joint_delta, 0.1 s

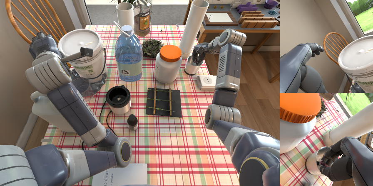R joints 20 48 -6 63 20 -78 -32, 649 -313 125, 0 -8 -100, 95 31 -3, 4, tips 15 38 125, 21 57 125, 4 56 126, -12 50 121, -28 53 109. L joints -48 34 53 130 -38 -72 0, 489 299 308, 49 25 -83, -68 -49 -55, 96, tips 15 23 117, 21 -117 118, 4 -117 119, -12 -118 115, -28 -114 95. Torso joints 559. Base. Head 0 57. Camera 103 -1 657, 54 0 -84, 0 -100 0

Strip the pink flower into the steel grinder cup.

R505574519345563545414496t500508498i500495498m500497499l500500500 L500500500501500499500500t500500500i500500500m500500500r500500500l500500500 E499500
